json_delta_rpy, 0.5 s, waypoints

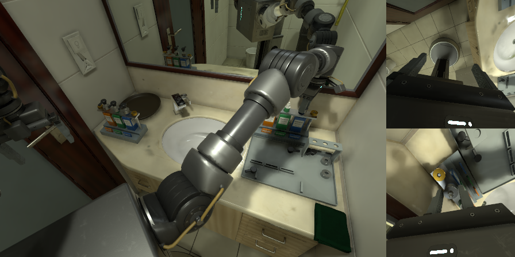R 174 -897 169, -1 0 -100, -21 98 0, 37. L 386 -22 343, 0 0 -100, 0 -100 0, 110. Base. Camera -101 -212 690, 62 -33 -71, -54 -84 -9

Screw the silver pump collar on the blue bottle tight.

{"right": {"position": {"x": 0.9, "y": 0.6, "z": -1.4}, "rotation": {"roll": -0.2, "pitch": -0.3, "yaw": 61.6}, "grip": 0.36}, "left": {"position": {"x": 0.2, "y": -0.1, "z": -0.1}}}
